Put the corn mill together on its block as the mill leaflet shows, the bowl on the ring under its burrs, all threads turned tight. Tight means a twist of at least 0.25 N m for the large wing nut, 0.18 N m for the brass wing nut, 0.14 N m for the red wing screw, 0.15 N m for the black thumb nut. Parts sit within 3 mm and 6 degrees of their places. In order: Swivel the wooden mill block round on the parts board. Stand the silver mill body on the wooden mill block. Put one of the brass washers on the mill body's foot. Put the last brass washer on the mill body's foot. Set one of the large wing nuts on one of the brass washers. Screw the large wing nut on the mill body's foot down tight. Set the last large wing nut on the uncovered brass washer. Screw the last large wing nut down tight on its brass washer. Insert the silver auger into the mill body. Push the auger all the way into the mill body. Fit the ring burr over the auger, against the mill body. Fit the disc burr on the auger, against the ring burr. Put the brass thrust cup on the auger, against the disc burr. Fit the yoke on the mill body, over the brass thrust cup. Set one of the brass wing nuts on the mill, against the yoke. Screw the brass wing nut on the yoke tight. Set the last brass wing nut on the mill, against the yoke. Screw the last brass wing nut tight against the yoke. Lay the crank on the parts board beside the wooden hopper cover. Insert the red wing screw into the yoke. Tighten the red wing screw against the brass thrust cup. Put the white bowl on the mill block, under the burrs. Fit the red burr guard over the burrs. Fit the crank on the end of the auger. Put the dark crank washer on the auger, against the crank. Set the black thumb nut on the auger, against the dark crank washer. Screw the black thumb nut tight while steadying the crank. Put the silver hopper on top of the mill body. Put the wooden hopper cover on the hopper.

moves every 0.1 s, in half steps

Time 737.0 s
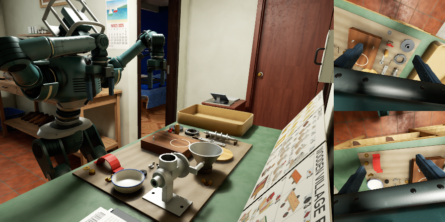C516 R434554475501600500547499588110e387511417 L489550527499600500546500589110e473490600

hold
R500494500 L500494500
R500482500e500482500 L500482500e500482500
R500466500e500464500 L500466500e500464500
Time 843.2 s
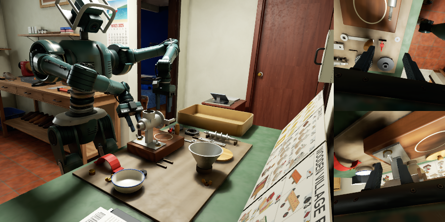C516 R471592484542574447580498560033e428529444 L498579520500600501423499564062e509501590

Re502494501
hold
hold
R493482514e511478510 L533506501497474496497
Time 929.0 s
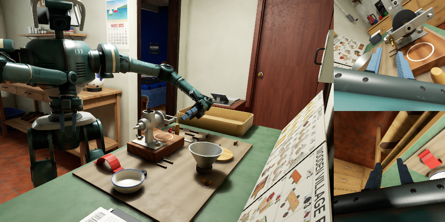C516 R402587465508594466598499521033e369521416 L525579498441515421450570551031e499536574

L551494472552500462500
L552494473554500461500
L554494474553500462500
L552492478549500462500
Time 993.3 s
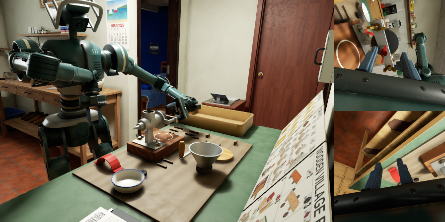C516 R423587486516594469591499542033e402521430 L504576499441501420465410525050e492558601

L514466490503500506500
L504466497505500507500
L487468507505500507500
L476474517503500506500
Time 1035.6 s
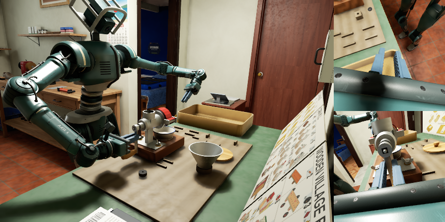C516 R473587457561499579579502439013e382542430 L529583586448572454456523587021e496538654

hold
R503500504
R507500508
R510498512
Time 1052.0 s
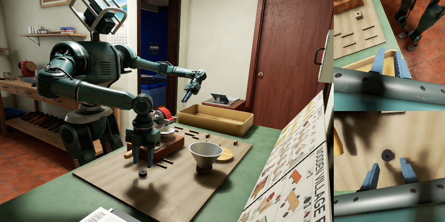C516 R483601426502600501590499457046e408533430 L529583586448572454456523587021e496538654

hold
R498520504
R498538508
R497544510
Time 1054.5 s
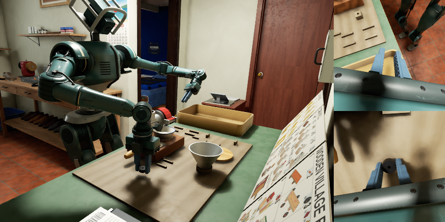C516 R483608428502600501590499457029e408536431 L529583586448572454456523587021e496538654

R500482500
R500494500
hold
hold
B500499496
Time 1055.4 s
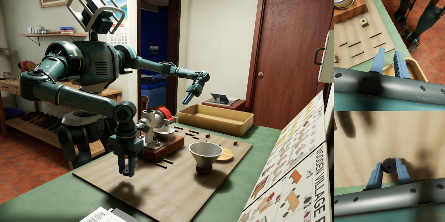C516 R466606416502600501585499448029e396535427 L529583569443572460465523591021e502538643

B499481432
B499480429
B499481429
B499483435
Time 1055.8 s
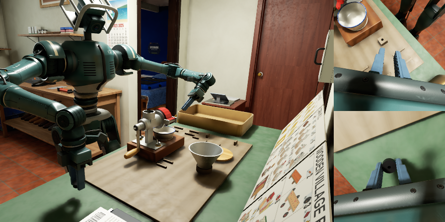C516 R432606399502600501573499432029e365535424 L524583536436572472485523596021e512538613

B499486446
B499489460
R502498501499500502500 B500494477
hold
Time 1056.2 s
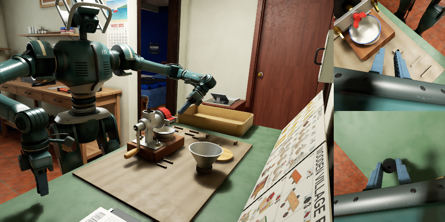C516 R413606393502600500566499425029e346535425 L519582520434572479495523597021e516538595

hold
hold
hold
hold
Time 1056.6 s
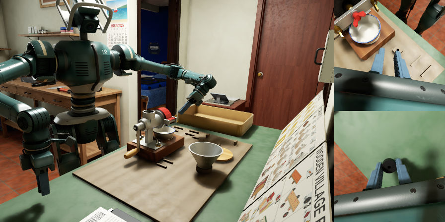C516 R414606393502600500566499425029e347535425 L519583520434572479494523597021e516538595

hold
hold
R529488531519496485500
R560476563541494469500
R575468577549492462500
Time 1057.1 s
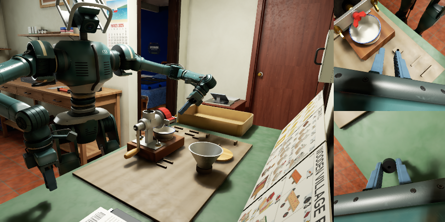C516 R419604399512598513568502426029e347536425 L519583520434572479494523597021e516538595

R575468577550492461500
R574466575550492461500
R572464574548492460500
R572462574548494460500
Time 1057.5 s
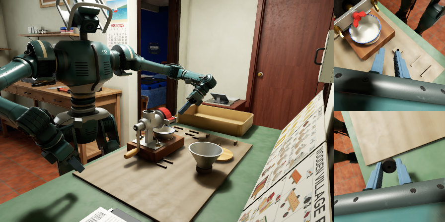C516 R435596415535581547573507432029e350541426 L519583520434572479494523597021e516538595

R572460574549494458500
R570460573547496457500
R568460572546496456500
R568458569546496456500
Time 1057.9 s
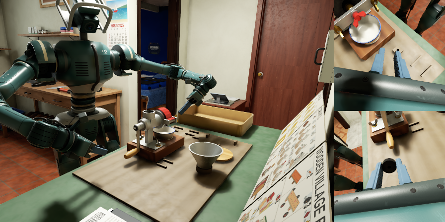C516 R449588430553547571578506438029e356551429 L519583520434572479494523597021e516538595

R568458569547498457500
R565460566544498460500
R561464565539498464500e543546529
R553474562526500475500
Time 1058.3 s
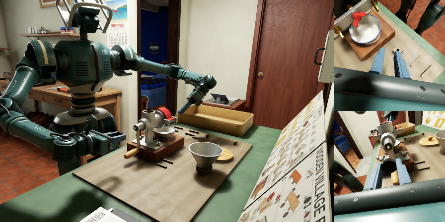C516 R463579443559506580580501441029e365562434 L519583520434572479494523597021e516538595

R546488555513500489500
R527494534505500496500
R509500514
hold
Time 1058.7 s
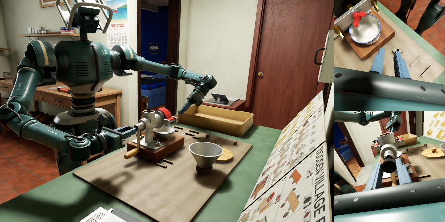C516 R469577451559498580580500441029e369565437 L519583520434572479494523597021e516538595

hold
R503502506
R509502514
R510502514
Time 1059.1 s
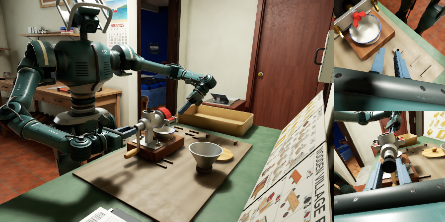C516 R469578452559498580580500441029e369565437 L519583520434572479494523597021e516538595

R510500512
hold
hold
hold
R503500504
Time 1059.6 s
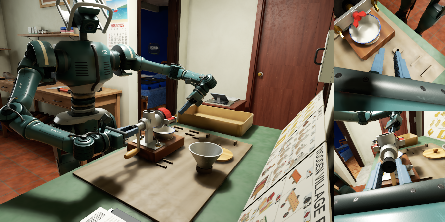C516 R471578453559498580580501441029e369565437 L519583520434572479494523597021e516538595

R505500507501500503500
R504500505513500518500
R502500501524500535500
R499500497531500543500
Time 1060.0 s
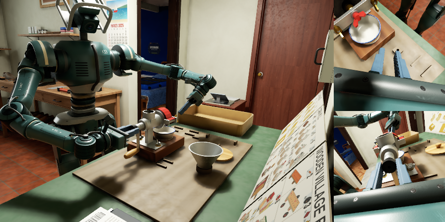C516 R471578455559498581580516442029e370565437 L519583520434572479494523597021e516538595

R499500497532502546500
R499500497534502547500
R499500497531500543500
R499500497519500528500
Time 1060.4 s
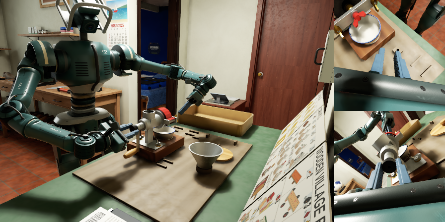C516 R471577455559498580569553450029e369563436 L519583520434572479494523597021e516538595

hold
hold
R499500497500500500510 L488454485493500492500
R499500497497500501509 L474408468488500485497
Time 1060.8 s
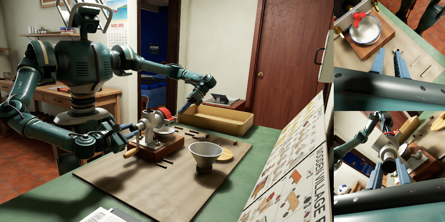C516 R471577455560499580566558452029e369563436 L519582520434572479494523597021e516538596

R500502500476494508500 L466382462484500478500
R500506504454484514500 L466384462484498478500
R502506505441480519500 L467388460484498478500
R499508506440480520497e523422469 L462390455481500476494
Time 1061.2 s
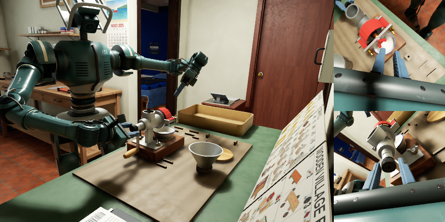C516 R471578455553519582566552445038e371554431 L512559512446579470498535594018e517531597

R497506501440482520500 L453398448479502471500
R496506498440482520500 L449408442479500467497
R498502499440480520500 L441422431478500459500e511462454
R499502497440480520500 L437438426477500454500
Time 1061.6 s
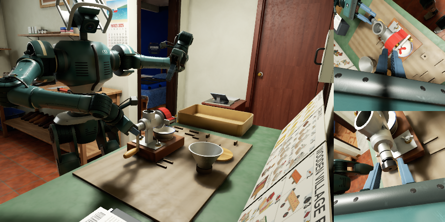C516 R471580456537560571567535435036e377539427 L503538501464583458508547588009e519524590

R497502496440482520500 L429464420475502449500
R498500495440482520500 L428490417477502445491
R498498495440480520500 L430524418481500445500
R499496493441480519497 L433548422484500449500
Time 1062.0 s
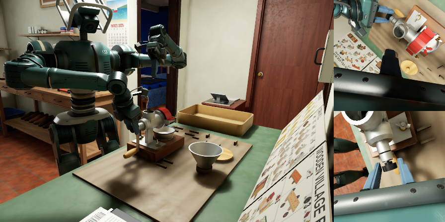C516 R470580455516592537574514434036e387525428 L486534482500583444531554579000e519518573

R499496493441482519500 L439572432487500452500
R500494491445484519500 L446584440491500457500
R500496496464488513500 L453596448493498462500
R499498497 L455602452494498463500
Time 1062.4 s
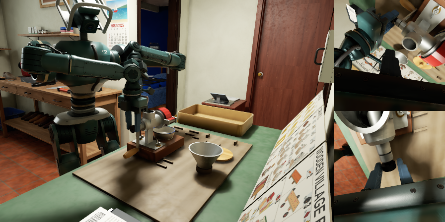C516 R470580454502600502580500440033e397515433 L474550469525574437547547574000e515521553

L460608459496498469500
L465614464497498471500
L471616469500496475500
L473616470499496477500
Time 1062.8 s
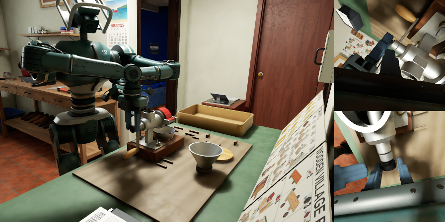C516 R470580454501600501581500441033e397515434 L467570462539566436555539574000e506532537

L472618472500498478500e443528432
L468624470502500479500e433498420
L486606470500498482500e437494431
L498590474499498488500e452520459
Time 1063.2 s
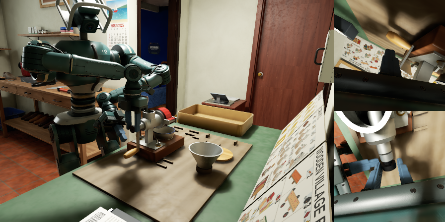C516 R470580454501600501581500441033e397515434 L461596455551558436559530575000e494535523

L501554485500500496500
hold
L499502502
hold
